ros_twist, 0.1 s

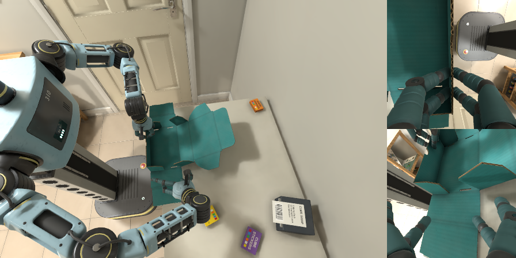R 444 -174 860, -44 66 -61, 88 16 -45, 112, tips 18 -91 115, 19 74 127, -19 44 131, -19 -44 131. L 331 60 861, -9 0 -100, -100 0 9, 0, tips 18 6 130, 19 -7 130, -19 -6 130, -19 6 130. Base. Camera 546 -388 1659, 1 48 -88, 99 -13 -6

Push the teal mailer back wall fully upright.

right_twist: {linear: {x: 0.031, y: 0.046, z: -0.013}, angular: {x: 0.01, y: 0.23, z: 0.04}}
right_gripper: {position: 0.112}
right_thumb: {thumb_x: 0.000, thumb_y: 0.000, thumb_z: 0.000}
right_index: {index_x: 0.000, index_y: 0.015, index_z: -0.004}
right_middle: {middle_x: 0.000, middle_y: 0.000, middle_z: 0.000}
right_ring: {ring_x: 0.000, ring_y: 0.000, ring_z: 0.000}
left_twist: {linear: {x: 0.000, y: 0.000, z: 0.000}, angular: {x: 0.00, y: 0.00, z: 0.00}}
left_gripper: {position: 0.000}
left_thumb: {thumb_x: 0.000, thumb_y: 0.000, thumb_z: 0.000}
left_index: {index_x: 0.000, index_y: 0.000, index_z: 0.000}
left_middle: {middle_x: 0.000, middle_y: 0.000, middle_z: 0.000}
left_ring: {ring_x: 0.000, ring_y: 0.000, ring_z: 0.000}
cmd_vel: {linear: {x: 0.000, y: 0.000}, angular: {z: 0.00}}
